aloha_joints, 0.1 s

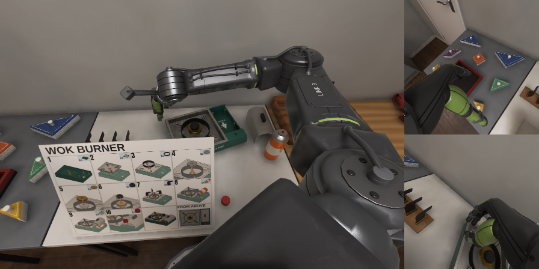R joints 84 49 -91 113 43 -73 91, 536 -184 174, 11 14 -98, 95 -29 6, 19, tips 15 30 125, 23 64 125, 6 65 125, -10 40 66, -21 39 59. L joints 75 41 -35 72 55 -98 52, 615 331 321, -4 -41 -91, -84 -48 25, 96, tips 15 12 123, 21 -106 124, 4 -106 125, -13 -107 122, -28 -104 102. Torso joints 469. Base. Head -36 51. Camera 86 -44 612, 51 -37 -78, -59 -81 0
[1.304, 0.712, -0.614, 1.250, 0.954, -1.707, 0.902, 1.00, 0.015, 0.012, 0.123, 0.021, -0.106, 0.124, 0.004, -0.106, 0.125, -0.013, -0.107, 0.122, -0.028, -0.104, 0.102, 1.458, 0.864, -1.593, 1.966, 0.757, -1.278, 1.591, 0.20, 0.015, 0.030, 0.125, 0.023, 0.064, 0.125, 0.006, 0.065, 0.125, -0.010, 0.040, 0.066, -0.021, 0.039, 0.059, 0.469, 0.000, 0.000, 0.000, -0.627, 0.888]

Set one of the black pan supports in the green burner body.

[1.303, 0.712, -0.614, 1.250, 0.954, -1.707, 0.902, 1.00, 0.015, 0.012, 0.123, 0.021, -0.106, 0.124, 0.004, -0.106, 0.125, -0.013, -0.107, 0.122, -0.028, -0.104, 0.102, 1.448, 0.850, -1.583, 1.921, 0.787, -1.140, 1.453, 0.20, 0.015, 0.030, 0.125, 0.023, 0.064, 0.126, 0.006, 0.065, 0.126, -0.010, 0.040, 0.066, -0.021, 0.039, 0.060, 0.469, 0.000, 0.000, 0.000, -0.626, 0.887]
